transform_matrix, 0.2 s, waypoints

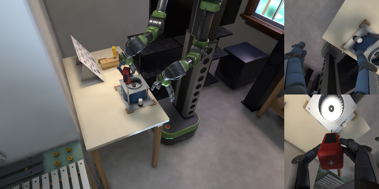R 559 145 1100, 1 1 -100, -76 65 0, 35, tips 0 -27 145, 12 25 146, -12 25 145. L 401 342 1040, 0 -1 -100, 50 -86 1, 126, tips 0 75 146, 12 -74 146, -12 -74 147. Base. Camera 857 1047 1867, -29 -64 -71, -91 41 1
right matrix: -0.647 -0.763 0.007 0.559 -0.763 0.647 0.006 0.145 -0.009 -0.002 -1.000 1.100; gripper: 0.035; thumb: 0.000 -0.027 0.145; index: 0.012 0.025 0.146; middle: -0.012 0.025 0.145
left matrix: 0.864 0.504 0.004 0.401 0.504 -0.864 -0.005 0.342 0.001 0.006 -1.000 1.040; gripper: 0.126; thumb: 0.000 0.075 0.146; index: 0.012 -0.074 0.146; middle: -0.012 -0.074 0.147
base: 0.000 0.000 0.000

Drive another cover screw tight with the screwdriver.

right matrix: -0.647 -0.763 0.000 0.558 -0.763 0.647 0.003 0.144 -0.003 0.002 -1.000 1.092; gripper: 0.020; thumb: 0.000 0.006 0.131; index: 0.012 -0.002 0.136; middle: -0.012 -0.002 0.134
left matrix: 0.864 0.504 0.003 0.402 0.504 -0.864 -0.005 0.342 0.000 0.006 -1.000 1.039
